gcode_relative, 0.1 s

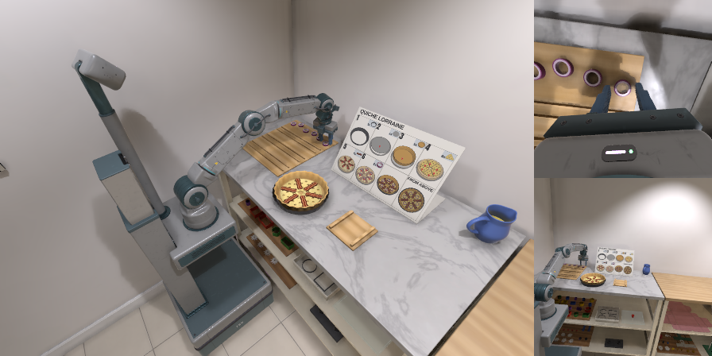R 768 -83 33, 15 3 -99, 19 -98 0, 44. Base. Camera -109 -882 820, 40 64 -65, 80 -60 -10

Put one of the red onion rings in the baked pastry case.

G91 G1 X-0.2 Y-0.5 Z-1.3
